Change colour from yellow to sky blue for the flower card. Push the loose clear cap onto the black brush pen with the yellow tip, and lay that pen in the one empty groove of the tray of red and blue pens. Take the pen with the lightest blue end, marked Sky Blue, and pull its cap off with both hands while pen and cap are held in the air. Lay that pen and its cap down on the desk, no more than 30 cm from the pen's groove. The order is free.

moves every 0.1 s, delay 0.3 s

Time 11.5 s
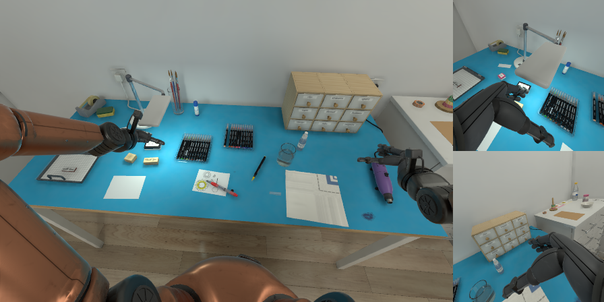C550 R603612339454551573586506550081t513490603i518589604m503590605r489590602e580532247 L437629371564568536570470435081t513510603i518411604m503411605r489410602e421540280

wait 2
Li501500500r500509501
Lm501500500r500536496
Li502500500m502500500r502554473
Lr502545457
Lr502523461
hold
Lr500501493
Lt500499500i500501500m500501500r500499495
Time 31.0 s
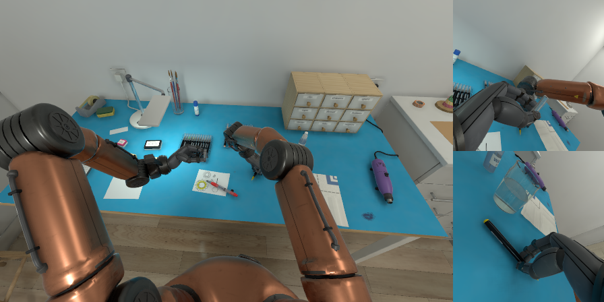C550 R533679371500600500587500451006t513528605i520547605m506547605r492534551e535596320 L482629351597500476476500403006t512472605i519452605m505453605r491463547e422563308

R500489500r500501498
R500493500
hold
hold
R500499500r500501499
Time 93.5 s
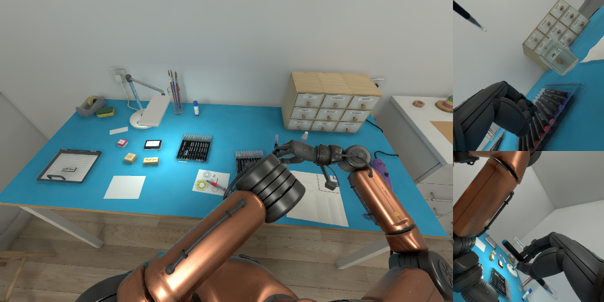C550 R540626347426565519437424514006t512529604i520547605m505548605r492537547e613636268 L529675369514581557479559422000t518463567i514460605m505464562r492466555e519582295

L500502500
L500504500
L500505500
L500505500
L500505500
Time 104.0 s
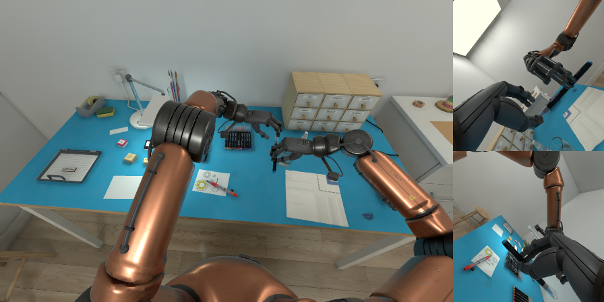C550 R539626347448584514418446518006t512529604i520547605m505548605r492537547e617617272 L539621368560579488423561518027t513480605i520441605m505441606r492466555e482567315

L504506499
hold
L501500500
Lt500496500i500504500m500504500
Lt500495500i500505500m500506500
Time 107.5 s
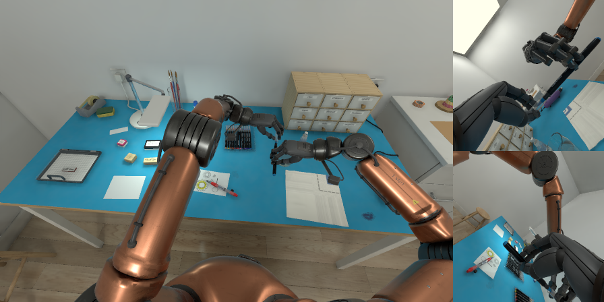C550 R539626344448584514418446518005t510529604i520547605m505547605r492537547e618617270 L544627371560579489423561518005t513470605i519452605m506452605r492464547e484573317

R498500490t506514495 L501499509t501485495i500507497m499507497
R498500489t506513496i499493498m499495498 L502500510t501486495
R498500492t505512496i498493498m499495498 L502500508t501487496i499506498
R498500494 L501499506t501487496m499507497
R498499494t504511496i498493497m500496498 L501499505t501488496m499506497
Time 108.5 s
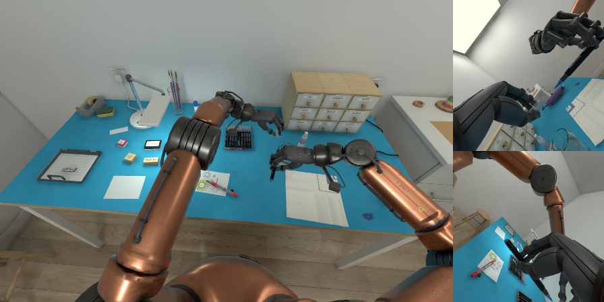C550 R537626339448584514418446518006t513529604i520548605m505547605r492537547e620617266 L546627376560579489423561518006t513470605i520452605m506452605r492464547e484579320

L496503501500499501500
L490506502499497503500
L480512505499494505500
L472518507499491507500
R499501501 L465523508499489509500
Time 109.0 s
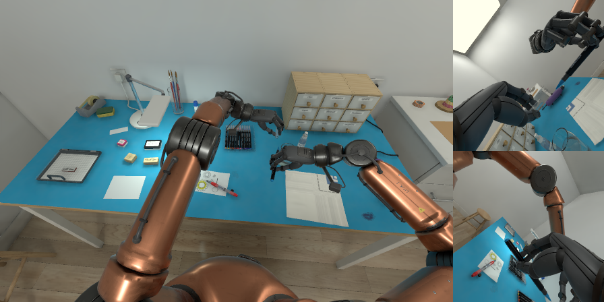C550 R537626339448584514418446518006t513529605i520548605m506547605r492537547e620617266 L545627377560579490423561517006t513470605i520451605m505452606r492464547e483579320

R499503503 L462527509498488511500
R498509509500499498500 L462530509498487512500e498496499
R497517515499498496500 L464533508498486513500
R495526522499497494500e488507525 L468536507497485513500t501489496
R493532528499496493500 L470538507497484514500
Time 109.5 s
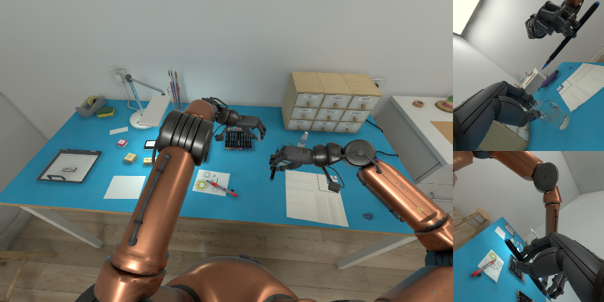C550 R537627339448584514418446518006t513529605i520548605m506547605r492537547e619617266 L529638381549587497413549502006t513470605i520451605m505452606r492464547e480575320

R492536531498495491500 L472538507498484514500
R492537531498495489500 L476536506498485512500
R491537531498494488500 L481533504498488511500
R490537530498493486500 L487531502499490509500
R490536527497493486500 L493526501499492507500
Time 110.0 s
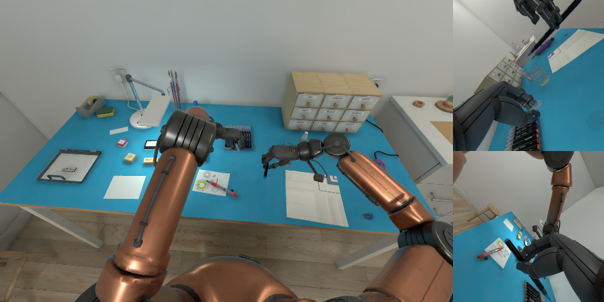C550 R535642352457590509411457514006t513529605i520548605m506547605r492537547e612620280 L511659385526597503407526474006t513470605i520451605m505452606r492464547e481576320

R491535524498494487500 L497522500499494505500
R494532518499495489500 L499515500500496503500
R497528512499496492500 L500510500500498502500
R498524508499497494500 L500504500500499502500
R499520505499498496500
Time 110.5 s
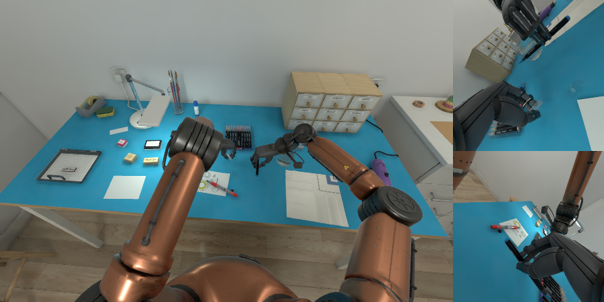C550 R530663367479598500402479504006t513529605i520548605m506547605r492537547e596618300 L504675387510599503411510456006t513470605i520451605m505452606r492464547e484581320

R499514502500499497500 L500500499500500500500
R500510501500500498500
R500505501500500499500
L500499500
hold
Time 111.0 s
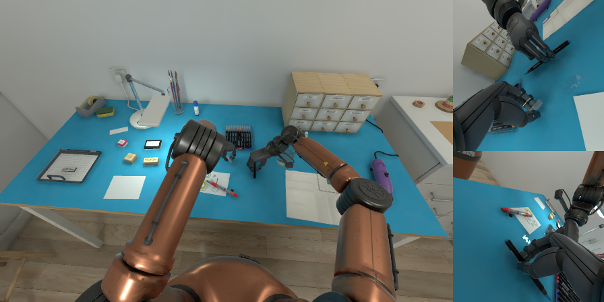C550 R530675371489599497401489499006t513529605i520548605m506547605r492537547e587621307 L503678387507600504411508455006t513470605i520451605m505452606r492464547e485583320

hold
hold
R500500500 L500501500
R500502500 L500502500
R500503500 L500503500
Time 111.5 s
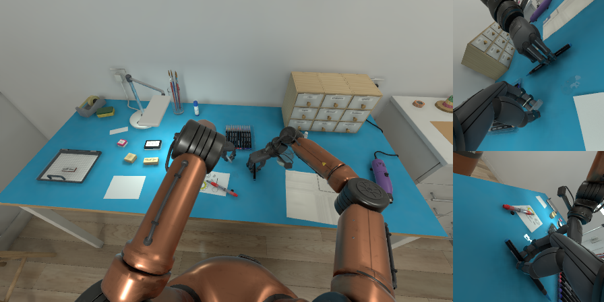C550 R530677372491600497400491499006t513529605i520548605m506547605r492537547e586621307 L503678387507600504411508455006t513470605i520451605m505452606r492464547e485583321

R500504499 L500504499
R500504499 L500505499
R500500500 L500499500
L500498500
hold
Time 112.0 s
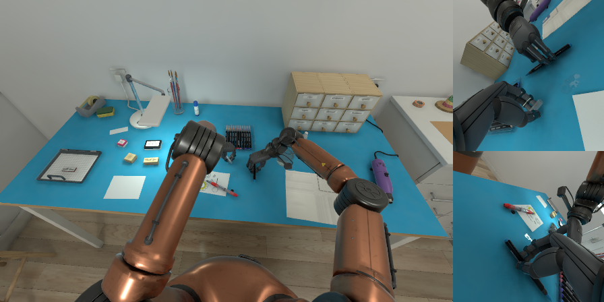C550 R530678372491600497400491499006t513529605i520548605m506547605r492537547e586622307 L503679387507600504411508455006t513470605i520451605m505452606r492464547e485584321

hold
hold
hold
hold
hold
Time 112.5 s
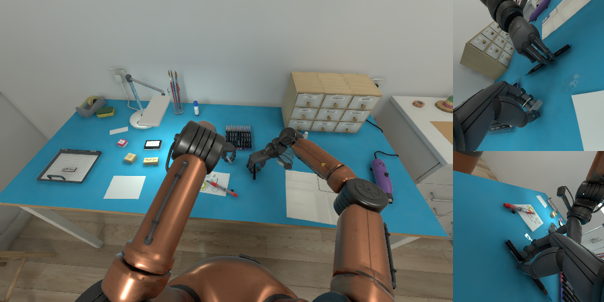C550 R530678372491600497400491499006t513529605i520548605m506547605r492537547e586622307 L503679387507600504411508455006t513470604i520451605m505452606r492464547e485584321

R500499499t502508498i499495498m500498499 L499500500
Rt501503499i500498499m500499499 L499501500
Rt500499500i500501500m500501500 L500501500t500492498i500504499m500505498
Rt500497500i500503500m500503500 Lt500497499i500501499m500502499
Rt500495500i500505500m500505500 Lt500501500i500499500m500499500
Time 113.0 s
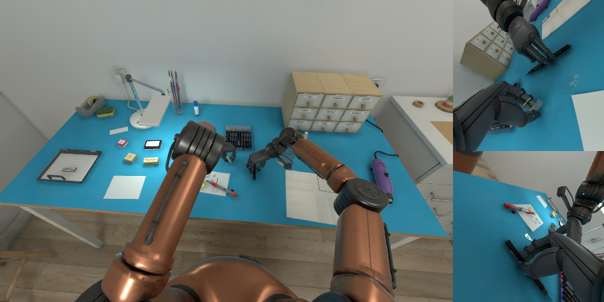C550 R530678372491600497400491499006t513529605i520548605m506547605r492537547e586622307 L503679387507600504411508455006t513470604i520451605m505452606r492464547e485584321

Rt500489500i500511500m500512500r500499504 Lt500503500i500497500m500497500
Rt500492500i500509500r500497505 Lt500505500i500495500m500495500
Rt500493499m500507500r500498505 Lt500512500i500489500m500488499r500501504
Rr500499505 Lt500512499i500492500m500490499
Lt500512499m500494499r500501504
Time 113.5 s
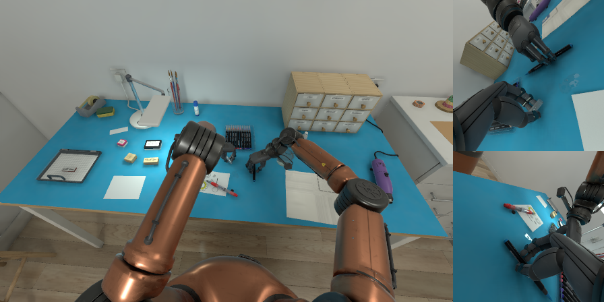C550 R530678372491600497400491499014t513525605i520552605m506551605r492537547e586622307 L503679387507600504411508455008t513471605i520450605m505451606r492464547e485584321

Rt500501500r500500503 Lt500509500m500499500r500501505
hold
Rt500502501 Lt499503500
Lt499501500r500500502
Rt500501500 Lt499500500
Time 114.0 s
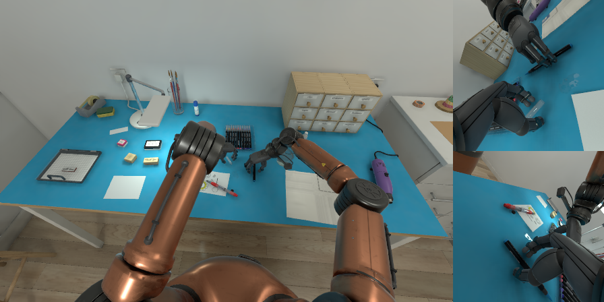C550 R530678372491600497400491499030t512517604i520560605m506560605r492534555e586622307 L503679387507600504411508455031t513484604i520441605m505440605r492466552e485584321

Lt499499501
Lt499498501
Lt499497501
hold
R500499500 L500500500t499496500
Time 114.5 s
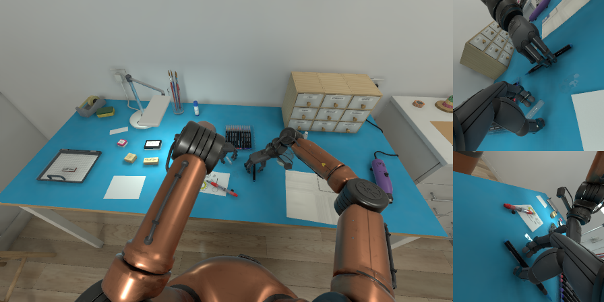C550 R530678372491600497400491499028t513519604i520560605m506560605r492534555e586622307 L503679387507600503411508455033t513486604i520441605m505440605r492466556e485584321

R500497500 L500498500
R500490500 L500491500t500496500
R500483499t500494500i500506500m500506500 L500482499501500499500t500504500i500494500m500494500
R503476495501502503500t500489500i500511500m500511500 L497475494502500496500t501510500i500489500m500489500
R508471490502506507500 L493471487504499492500
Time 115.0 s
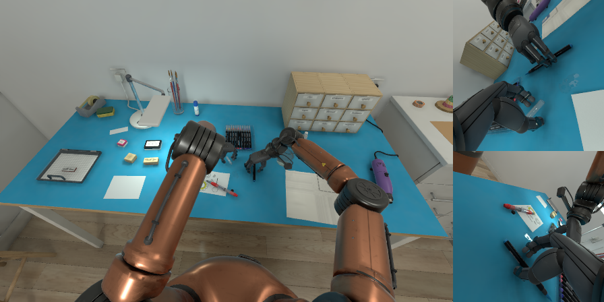C550 R530677372491600497400491499028t513519604i520560605m506560605r492534555e586622307 L503679387507600503411508454029t512482605i520441605m505440605r492466556e485584321

R514468482503511512500 L487468478508498486500
R519466474504515517500 L482466470511498481500e471464491
R521466470504516520500 L480465467511498479500t500502500e468471492
R521467471504516520500 L480467468511498479500e467478494
R516474477503513516500 L484475475509499484500
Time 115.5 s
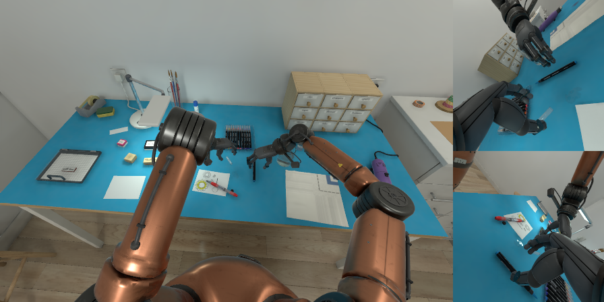C550 R533664367481598501402481507048t513509604i520570605m506570605r492534555e598618299 L500666382519598511414522454048t513490605i520430605m505430605r492466556e479570317

R510483484502509511500 L489483483506500489500
R505492493501504505500 L495492492503500494500
hold
hold
hold
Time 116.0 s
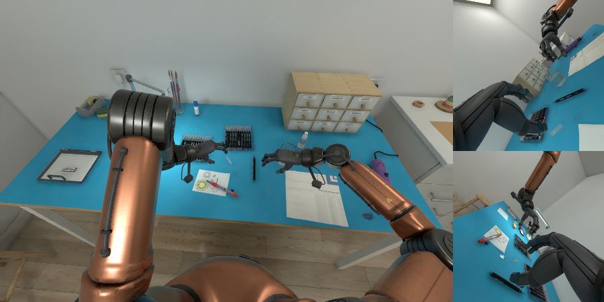C550 R541649355454587516417452529050t513508604i520571605m506571605r492534555e615623274 L492650368548583528428556459050t513492605i520430605m505429605r492466556e465559315

hold
hold
L500500499
L500501499
R499500500
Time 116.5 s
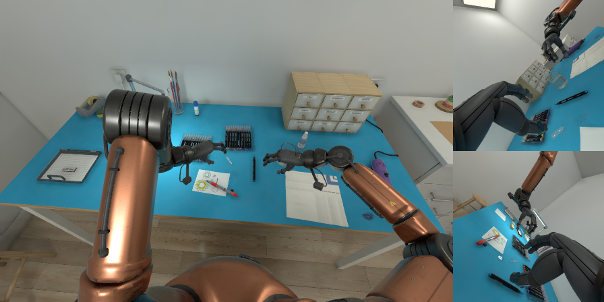C550 R542648354453587517418451529050t513508604i520571605m506571605r492534555e616623273 L492649368550582529429558459050t513492605i520430605m505429605r492466556e464559315

hold
hold
R500500499
hold
hold
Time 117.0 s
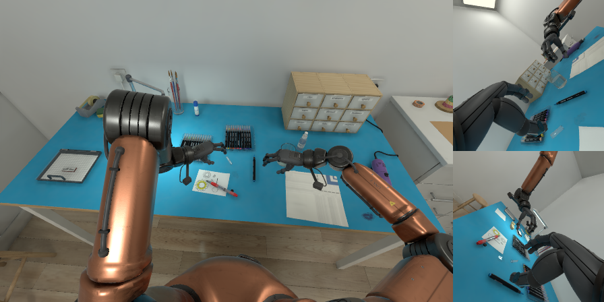C550 R541648354454587517418451529050t513508604i520571605m506571605r492534555e616623273 L492650367550582529429558459050t513492605i520430605m505429605r492466556e464559315

hold
hold
hold
hold
hold
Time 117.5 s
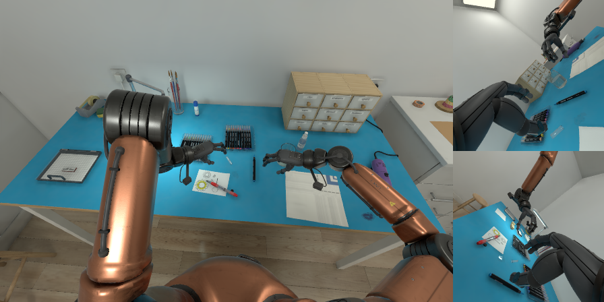C550 R541648354454587517418451529050t513508604i520571605m506571605r492534555e616623273 L492650367550582529429557459050t513492605i520430605m505429605r492466556e464559315

hold
hold
hold
hold
hold
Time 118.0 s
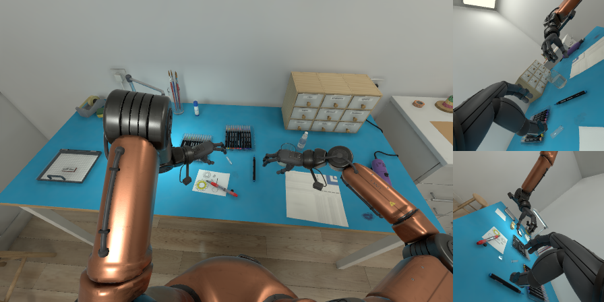C550 R541648354454587517418451529050t513508604i520571605m506571605r492534555e616623273 L492650367550582529429557459050t513492605i520430605m505429605r492466556e464559315

hold
hold
hold
hold
hold
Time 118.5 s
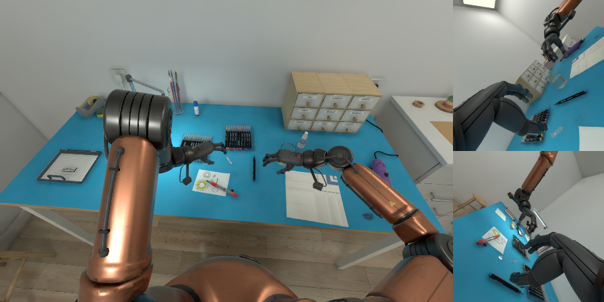C550 R541648354454587517418451529050t513508604i520571605m506571605r492534555e616623273 L492650367550582529429557459050t513492605i520430605m505429605r492466556e464559315

done
